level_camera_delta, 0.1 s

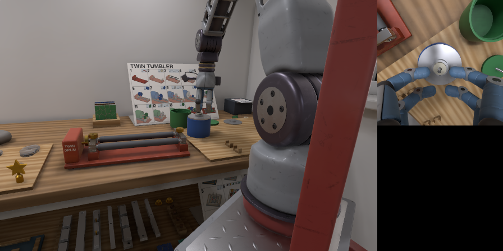R 63 191 828, -1 100 0, 15 0 99, 30, tips 19 -23 131, 18 23 131, -18 16 131, -18 -15 131. Base. Camera 290, 1 28 96, 100 -3 0

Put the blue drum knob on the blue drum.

R500488500500500500509t500497500i500506500m500509500r500490500
